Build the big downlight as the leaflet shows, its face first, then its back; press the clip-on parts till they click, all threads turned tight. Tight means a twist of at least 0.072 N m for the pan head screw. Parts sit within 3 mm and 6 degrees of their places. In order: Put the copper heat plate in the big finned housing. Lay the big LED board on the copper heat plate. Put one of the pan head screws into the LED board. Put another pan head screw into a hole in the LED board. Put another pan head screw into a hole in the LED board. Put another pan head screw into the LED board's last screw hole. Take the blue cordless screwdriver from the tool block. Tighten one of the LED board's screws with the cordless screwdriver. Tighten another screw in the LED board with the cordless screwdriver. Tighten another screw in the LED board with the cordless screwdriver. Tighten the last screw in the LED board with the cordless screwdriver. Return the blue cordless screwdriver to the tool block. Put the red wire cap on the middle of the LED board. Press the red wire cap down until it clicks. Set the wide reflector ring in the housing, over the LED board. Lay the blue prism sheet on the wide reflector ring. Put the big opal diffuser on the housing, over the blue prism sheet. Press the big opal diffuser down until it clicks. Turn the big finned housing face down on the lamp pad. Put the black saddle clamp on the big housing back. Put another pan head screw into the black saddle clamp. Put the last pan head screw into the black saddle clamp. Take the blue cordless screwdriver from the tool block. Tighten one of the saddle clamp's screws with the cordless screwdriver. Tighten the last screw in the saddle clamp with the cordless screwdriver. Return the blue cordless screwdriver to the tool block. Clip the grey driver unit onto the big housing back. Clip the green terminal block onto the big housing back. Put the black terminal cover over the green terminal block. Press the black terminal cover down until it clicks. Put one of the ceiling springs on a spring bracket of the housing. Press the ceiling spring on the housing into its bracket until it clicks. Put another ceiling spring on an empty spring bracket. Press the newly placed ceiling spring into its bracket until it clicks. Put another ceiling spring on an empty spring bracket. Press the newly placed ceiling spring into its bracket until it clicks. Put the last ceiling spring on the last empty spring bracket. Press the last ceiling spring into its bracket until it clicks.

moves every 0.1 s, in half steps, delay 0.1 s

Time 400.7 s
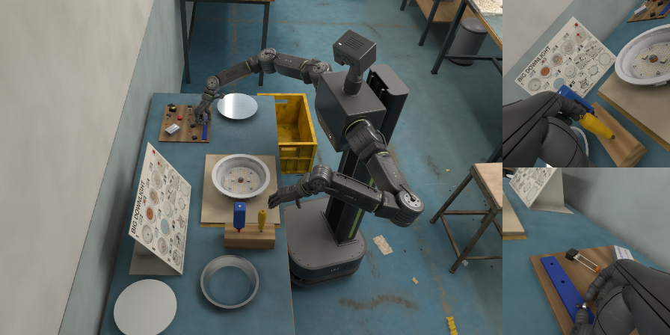C546 R457847648519591464419493441006t515526591i515553592m505536563r492534556l482533550e534781691 L542791484500600500599500485081t513510603i518411604m503410605r489410602l476412586e635764463

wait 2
Rt500502500i500497500
Rt500505500i500495500
hold
Ri501495500
Rt500502500i501495500
Rt500499499i500498499m500500499r500500499l500500499
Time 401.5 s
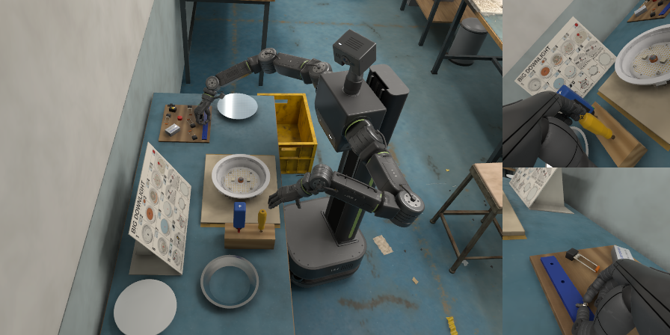C546 R457847648519591464419493441000t515530591i515548592m505536563r492534556l482533550e534781691 L542791485500600500599500485081t513510603i518411604m503410605r489410602l476412586e635764463

Rm500500498r500500498
Rt500500499l500500498
Rt500502499i500498499m500500498r500500498
R501498501
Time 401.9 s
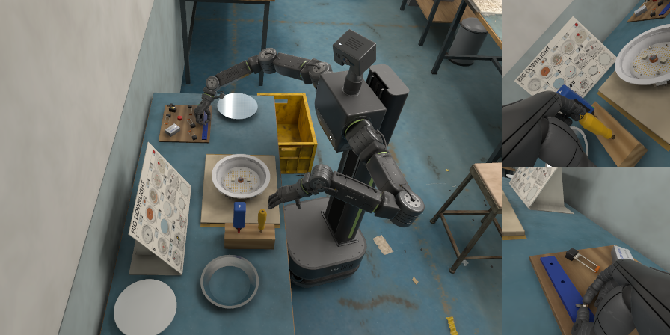C546 R457847648519591464419493441000t515529590i515547591m505536561r492534554l482533549e534781691 L542791484500600500599500485081t513510603i518411604m503410605r489410602l476412586e635764463

R501496501m500500498l500501499
hold
R503496500
R503496500
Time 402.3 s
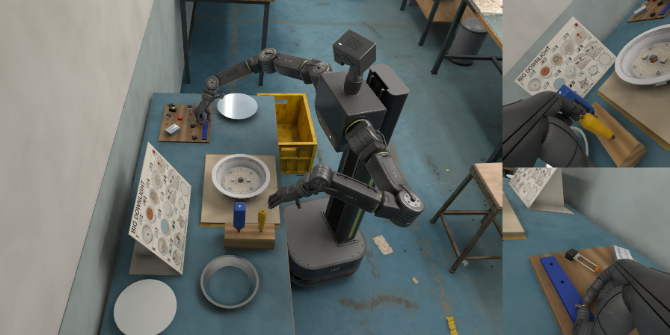C546 R457847648519591464419493441000t515529590i515547591m505536559r492534553l482534548e534781691 L542791484500600500599500485081t513510603i518411604m503410605r489410602l476412586e635764463

hold
hold
hold
R501498501503500503500
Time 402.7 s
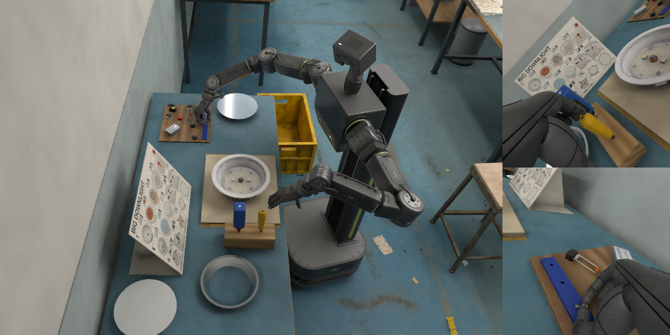C546 R457847648519591464419493441000t515530590i515547592m505536559r492534553l482534548e534781691 L542791485500600500599500484081t513510603i518411604m503410605r489410602l476412586e635764463

R503496500506500506500
R501496499511502508500
R503496497514502511500
R504496499517502514500
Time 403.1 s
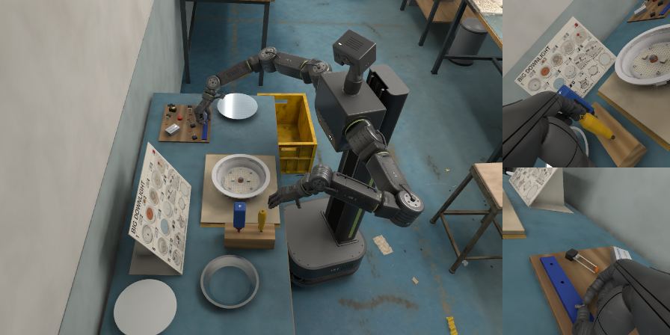C546 R457847648516593467419493441000t515529590i515547592m505536559r492534553l482534548e535779692 L542791485500600500599500485081t513510603i518411604m503410605r489410602l476412586e635764463

R504494499520502517500
R504494499523502517500
R503494497524502518500
R503496497525502520500
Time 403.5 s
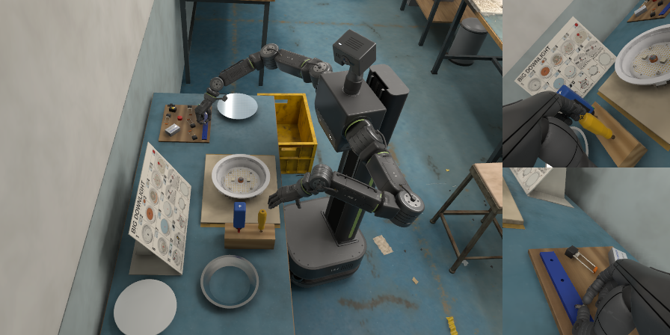C546 R457846648506598479419493442000t515529590i515547592m505536559r492534553l482534548e536776695 L542791485500600500599500485081t513510603i518411604m503410605r489410602l476412586e635764463

R504496499527502521500
R506494497527502521500
R506494497525502523500
R504494496525502523500
